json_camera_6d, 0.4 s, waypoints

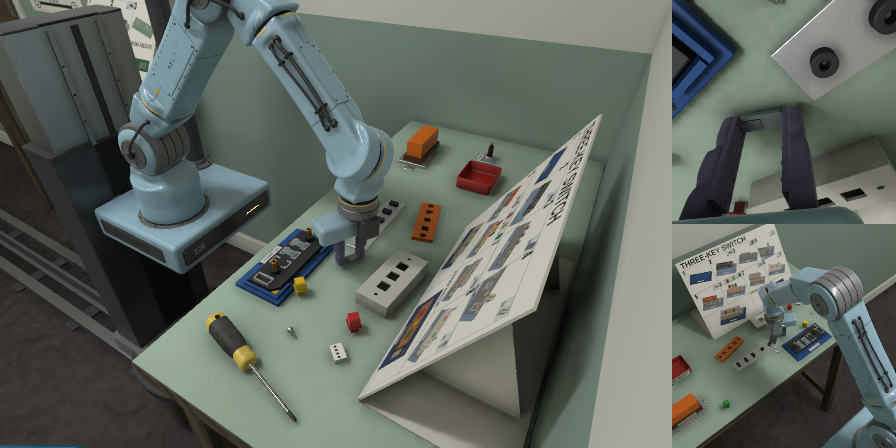R 37 48 752, 1 80 60, 88 -29 37, 28. Camera 513, -2 -80 -61
{"arm": {"position": [0.037, 0.048, 0.752], "rotation": [-0.474, -0.527, 0.706, 0.880, -0.294, 0.373], "gripper": 0.028}}

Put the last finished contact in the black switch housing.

{"arm": {"position": [0.018, 0.029, 0.735], "rotation": [-0.690, -0.426, 0.585, 0.723, -0.422, 0.547], "gripper": 0.025}}
